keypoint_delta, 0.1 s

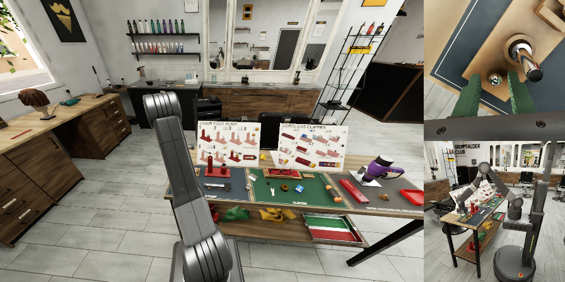R -196 678 651, 0 100 0, 58 0 -82, 32. Base. Camera 1551, 0 57 82, 100 0 0

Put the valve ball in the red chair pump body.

R501500500512501481486501519 B500500500
